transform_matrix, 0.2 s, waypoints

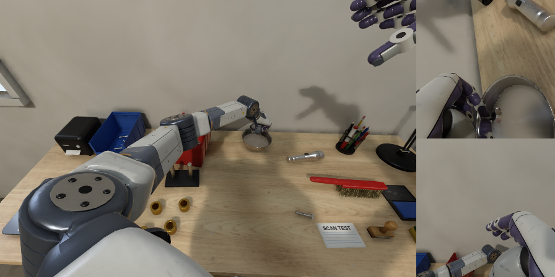R 437 95 599, -22 73 -64, 84 47 26, 96, tips 15 -12 123, 21 106 124, 4 106 125, -13 107 122, -28 104 102. L 767 359 70, 17 26 -95, -84 54 0, 0, tips 17 -37 106, 19 -50 108, 7 -45 62, -10 -42 56, -22 -42 51. Base. Camera 110 58 649, 53 52 -68, 70 -71 0
right matrix: -0.492 0.844 -0.216 0.437 0.487 0.472 0.735 0.095 0.722 0.256 -0.643 0.599; gripper: 0.096; thumb: 0.015 -0.012 0.123; index: 0.021 0.106 0.124; middle: 0.004 0.106 0.125; ring: -0.013 0.107 0.122; little: -0.028 0.104 0.102
left matrix: -0.511 -0.843 0.167 0.767 -0.803 0.538 0.258 0.359 -0.307 -0.002 -0.952 0.070; gripper: 0.000; thumb: 0.017 -0.037 0.106; index: 0.019 -0.050 0.108; middle: 0.007 -0.045 0.062; ring: -0.010 -0.042 0.056; little: -0.022 -0.042 0.051
base: 0.000 0.000 0.000

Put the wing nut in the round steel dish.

right matrix: -0.492 0.843 -0.216 0.436 0.487 0.472 0.735 0.095 0.721 0.256 -0.643 0.599
left matrix: -0.477 -0.863 0.164 0.768 -0.814 0.505 0.288 0.359 -0.331 0.004 -0.944 0.067; thumb: 0.018 -0.042 0.103; index: 0.020 -0.045 0.105; ring: -0.010 -0.042 0.057; little: -0.021 -0.042 0.051
